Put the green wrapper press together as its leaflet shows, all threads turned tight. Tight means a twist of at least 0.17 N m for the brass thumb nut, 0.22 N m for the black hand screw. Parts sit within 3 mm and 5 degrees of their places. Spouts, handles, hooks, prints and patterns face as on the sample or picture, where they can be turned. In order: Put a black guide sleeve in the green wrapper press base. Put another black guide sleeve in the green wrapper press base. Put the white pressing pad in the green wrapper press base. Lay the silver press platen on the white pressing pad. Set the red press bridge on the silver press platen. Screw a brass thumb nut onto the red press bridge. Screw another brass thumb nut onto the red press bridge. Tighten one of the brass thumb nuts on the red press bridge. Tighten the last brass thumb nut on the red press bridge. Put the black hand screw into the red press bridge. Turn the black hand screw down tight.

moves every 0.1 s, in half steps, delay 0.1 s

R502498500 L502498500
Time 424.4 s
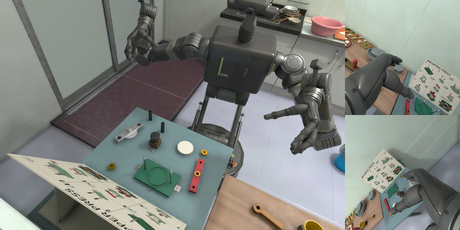C545 R474604446544532416412532466096t515488623i521606624m504606625r487607622l472604602e468653526 L580605345412540473475509596096t515512623i521394624m504394625r487393622l472396602e660654381

Rm500498500
Ri498500500m500481499r500489501l500498501
Ri496500500m500456485r500458494l502476507
Ri495500500m502444462r502436467l506446496
Ri496500500m502457456r503447447l507438468
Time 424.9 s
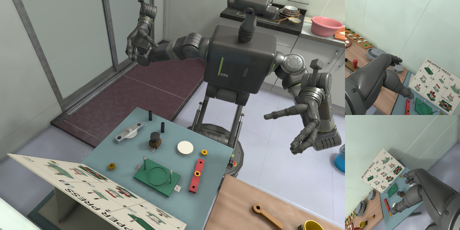C545 R474604446544532416412532466082t515488623i518606624m504563611r488565615l474579609e468653526 L580605345412540473475509596096t515512623i521394624m504394625r487393622l472396602e660654381

Rm502480467r502475452l504460454
hold
Rm500498493l501500485
Ri500497501m500500495r500500497l501500494
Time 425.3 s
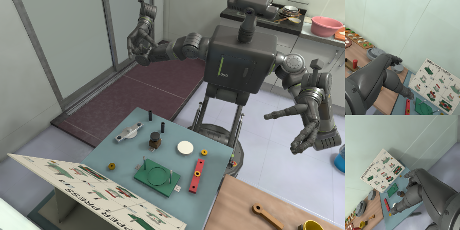C545 R474604446544532416412532466072t515488623i515605624m506543578r490540567l478539564e468653526 L580605345412540473475509596096t515512623i521394624m504394625r487393622l472396602e660654381

R502506494500498502500t500506501i500489501l501500496
R502520486502496504500t500511501i500484501
R501542476504488510500t500512501i500486500
R499560468505478518500t500513500i500488500
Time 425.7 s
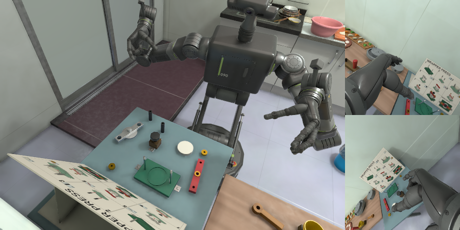C545 R474608444546534418412530463055t515498624i516590625m506543574r490540566l479539560e469656526 L580605345412540473475509596096t515512623i521394624m504394625r487393622l472396602e660654381

R499572464505470524500t500513500i500487500
R497578464505468526500t500513500i500487500
R497580466507470526500t500513500i500489500
R497582468507468526500t500511500i500495500
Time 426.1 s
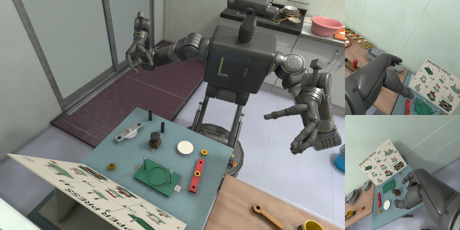C545 R474623438555545429417518447032t515512624i516575625m506543574r490540566l479539560e476664526 L580605345412540473475509596096t515512623i521394624m504394625r487393622l472396602e660654381

R497582472507468528500t500505500i500499500
R497582476507468528500t501509499i501488498m500500499r500500499l500500499
R497584478507468528500t500499500i500498500m500500501r500500501l501500500
R499584482507468526500t500502500i500499500r500500501l501500500
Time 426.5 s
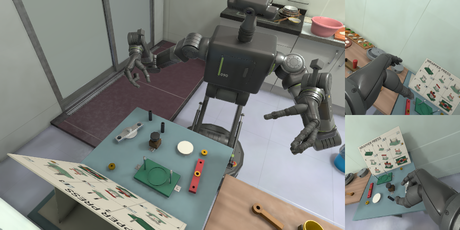C545 R473639433559558444428507431019t516521624i516567624m506543573r490540565l479539559e480668527 L580605345412540473475509596096t515512623i521394624m504394625r487393622l472396602e660654381

R502582484507470524500t501517497i501487497m500500499r500501499l500500499 L502500500
R506574486505474522500t500502500i499502500m500501500r500501500l499500500
R510558486504482516500t500508499i500493499m500500499r500500499l500500499
R510540490502490510500t499492502i499510502m500500501r500500501l500500501
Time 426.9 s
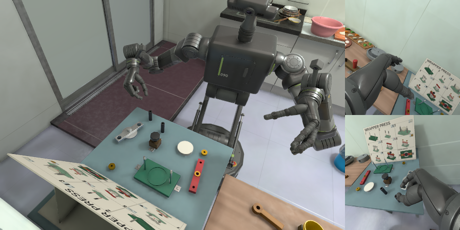C545 R474654431559568457440501420013t516527623i516566624m506544574r490541565l478539559e484671528 L580605345412540473475509596096t515512623i521394624m504394625r487393622l472396602e660654381

R508522494i499506501
R506508498
Rt500497500
hold
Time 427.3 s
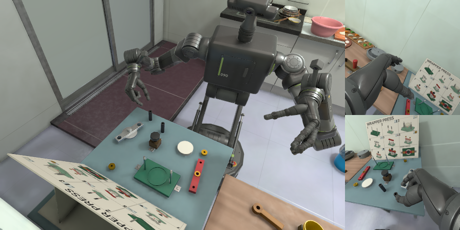C545 R475657430559569458442500419020t515523625i515571625m506543574r490541566l478539560e485672528 L580605345412540473475509596096t515512623i521394624m504394625r487393622l472396602e660654381

Rl501500500
hold
hold
hold
R502496500
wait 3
R506510496
R512522492
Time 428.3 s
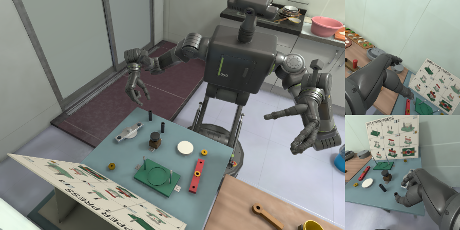C545 R475657430559569458442500419021t515522624i515572625m506543574r490541566l479539560e485672528 L580605345412540473475509596096t515512623i521394624m504394625r487393622l472396602e660654381

R520542487
R527552483500500502500
R527550483
R522542487
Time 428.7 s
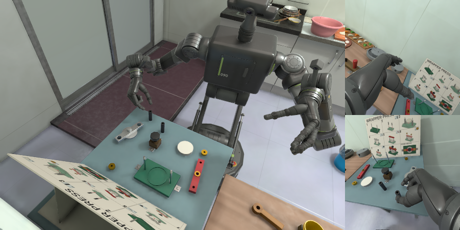C545 R478665427558569458442500419021t515522624i515572625m506543574r490541566l479539560e490675529 L580605345412540473475509596096t515512623i521394624m504394625r487393622l472396602e660654381

R516530490
R510520494
R506510498
hold
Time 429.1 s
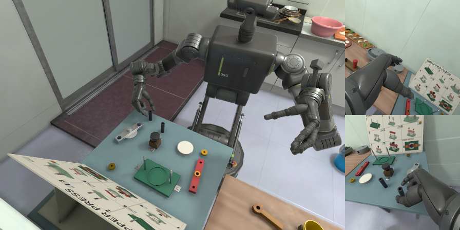C545 R481671425558570458442500419021t515522624i515572625m506543574r490541566l479539560e493677529 L580605345412540473475509596096t515512623i521394624m504394625r487393622l472396602e660654381

hold
hold
R500500500t500505500i500495500
R500504500
Rt500505500
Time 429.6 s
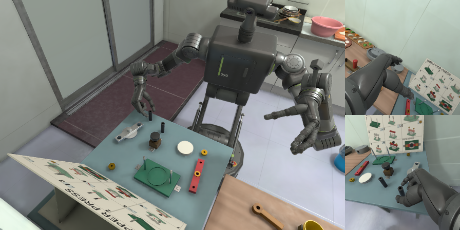C545 R481671425558570458442500419017t515525624i515569625m506543574r490541566l479539560e493677529 L580605345412540473475509596096t515512623i521394624m504394625r487393622l472396602e660654381

Rt500505500i500495500
Rt500504500i500495500
Rt500504500i500495500
Rt500504500i500495500
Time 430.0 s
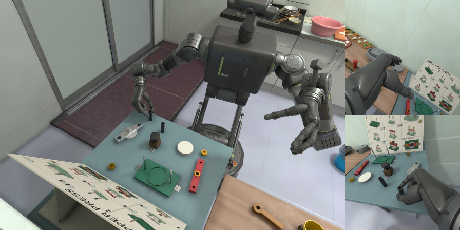C545 R481672425558570458442500419009t515530624i515563625m506543574r490541566l479539560e494677529 L580605345412540473475509596096t515512623i521394624m504394625r487393622l472396602e660654381

Rt500504500i501495500
Rt500505500i501495500
Rt500503499i500497499
Rt501508497i501492497m500500498r500500498l500500498
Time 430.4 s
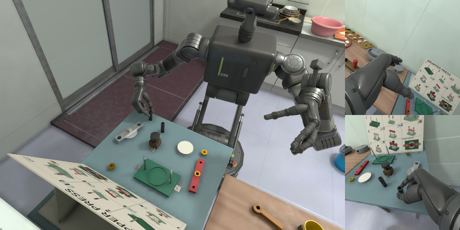C545 R481672426558570458442500419005t515532625i516561626m506543574r490541566l479539560e494677529 L580605345412540473475509596096t515512623i521394624m504394625r487393622l472396602e660654381

Rt501513495i502487495m500500497r500500497
Rt501514495i502486495l501500497
R502496500m500500497r500500497
R502484500t502513496m500500497r500500497l501501497
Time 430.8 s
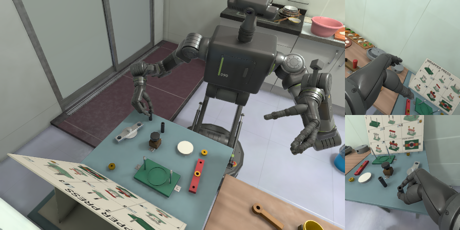C545 R481672425558570458442500419003t515534624i516560625m506544572r490540563l479539557e494677529 L580605345412540473475509596096t515512623i521394624m504394625r487393622l472396602e660654381

R500470496500502500500m500500497
R501448476500508500500m500500497r500500497l500500498
R501434452500516500500m500500497l500500498
R504426424500526500500m500500497r500501497l500500498
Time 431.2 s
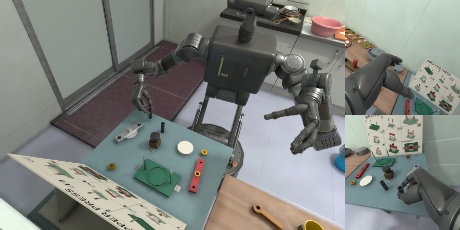C545 R481666423557569456439500421004t515534624i516560625m506544568r490540560l479540555e490676528 L580605345412540473475509596096t515512623i521394624m504394625r487393622l472396602e660654381

R505430406500532500500
R505436394500536500500m500500497r500501498l500501498
R505442390500538500500e411450379
R503450390500538500500m500501497r500501498e432458364
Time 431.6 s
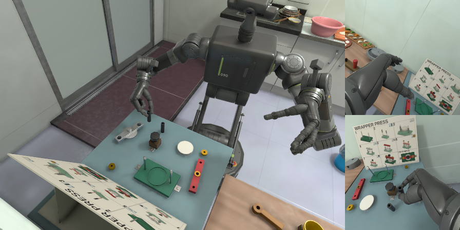C545 R481653405547570446425500434004t515534624i516560625m506544565r490541558l479540552e473669513 L580605344412540473475509596096t515512623i521394624m504394625r487393622l472396602e660654381

R503452390498538500500e458472347
R503456388498538500500l500501499e485486333
R505460384498538500500e509492326
R505464380500538502500e529490329
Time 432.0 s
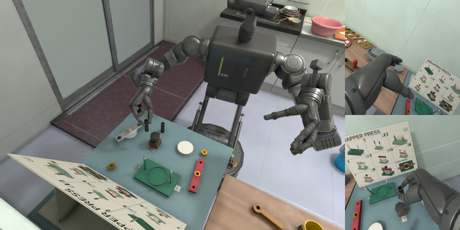C545 R480644381531570435409500458004t515534624i516560625m506545563r490542556l478542551e464663477 L580605344412540473475509596096t515512623i521394624m504394625r487393622l472396602e660654381

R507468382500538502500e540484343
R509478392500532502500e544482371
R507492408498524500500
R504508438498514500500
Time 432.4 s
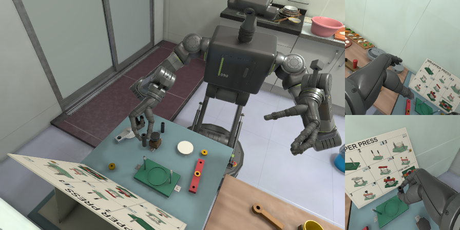C545 R481641360516570430403499477004t515534624i516560625m506545563r490542556l478542551e472660452 L580605344412540473475509596096t515512623i521394624m504394625r487393622l472396602e660654381

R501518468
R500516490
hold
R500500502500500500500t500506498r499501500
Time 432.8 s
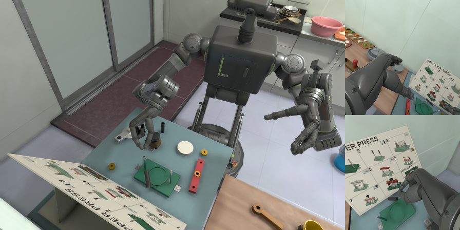C545 R481643355514570430402499480000t516541622i517552623m506545562r490542556l478542551e474661450 L580605344412540473475509596096t515512623i521394624m504394625r487393622l472396602e660654381

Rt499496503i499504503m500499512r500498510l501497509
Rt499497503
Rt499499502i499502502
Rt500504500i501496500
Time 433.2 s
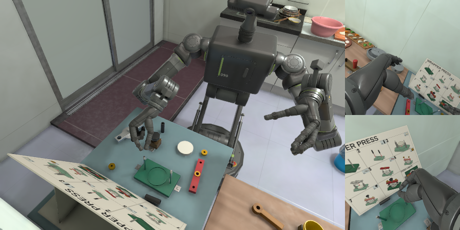C545 R481643355514570430402499480000t515538624i516555626m506543573r490540565l479539559e474661450 L580605344412540473475509596096t515512623i521394624m504394625r487393622l472396602e660654381

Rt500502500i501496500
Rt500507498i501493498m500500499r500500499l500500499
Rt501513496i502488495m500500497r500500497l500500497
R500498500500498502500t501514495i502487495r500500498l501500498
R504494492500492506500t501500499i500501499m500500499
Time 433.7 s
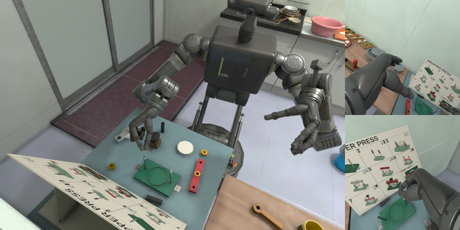C545 R481643355514570430402499480000t515542624i517552625m506544573r490540564l479539558e474661450 L580605344412540473475509596096t515512623i521394624m504394625r487393622l472396602e660654381

R508490484502486512500t500477501i498523502m500500501r500500502l500500501
R511490478501476518500t500465501i498531501m500500503
R511496478501470522500t500466500i499534500m500500502l500500501
R509502480501464524500l500500501
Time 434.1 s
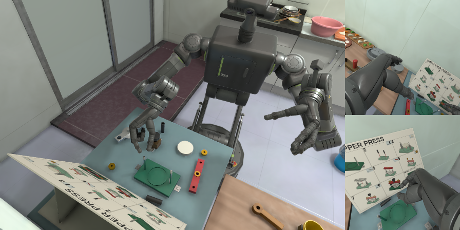C545 R482642353515571432404493472017t515525625i515569627m506544573r490540565l479539558e473659449 L580605344412540473475509596096t515512623i521394624m504394625r487393622l472396602e660654381

R511504482501464524500
R508506484501464524500t500498500i500502500
R508508484501464524500
R506508484501464524500e479484517
